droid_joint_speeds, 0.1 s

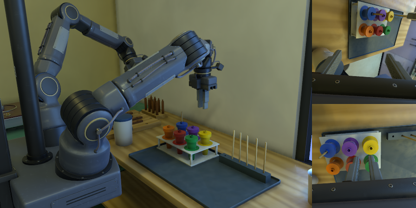R joints 0 63 41 56 -55 83 38, 612 -58 1013, 2 0 -100, 0 -100 0, 18. L joints 17 33 2 80 19 73 -22, 519 231 1059, 1 -65 -76, 0 -76 65, 91. Torso joints 573. Base. Camera -244 -947 1380, 55 78 -28, 81 -59 -4

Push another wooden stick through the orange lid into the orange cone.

[0.45, -0.24, 0.00, 0.20, 0.04, -0.07, -0.34, 0.84, 0.00, 0.00, 0.00, 0.00, 0.00, 0.00, -0.01, 0.17, 0.001, 0.000, 0.000, 0.00]
